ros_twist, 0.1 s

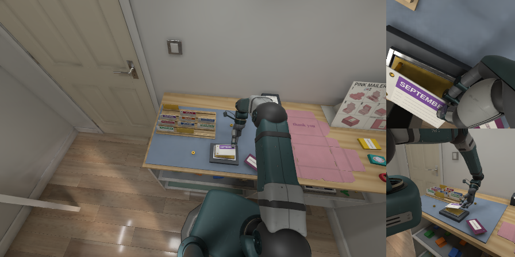R 450 168 83, -96 -16 -22, 25 -16 -96, 0, tips 15 40 124, 22 51 125, 5 52 126. Base. Head 26 57. Camera 3 204 875, 48 24 -84, 44 -90 0

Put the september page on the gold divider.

twist: {linear: {x: -0.008, y: -0.004, z: -0.033}, angular: {x: 0.00, y: 0.00, z: 0.00}}
gripper: {position: 0.000}
thumb: {thumb_x: 0.000, thumb_y: 0.000, thumb_z: 0.000}
index: {index_x: 0.000, index_y: 0.000, index_z: 0.000}
middle: {middle_x: 0.000, middle_y: 0.000, middle_z: 0.000}
cmd_vel: {linear: {x: 0.000, y: 0.000}, angular: {z: 0.00}}
head: {pan: 0.00, tilt: 0.00}
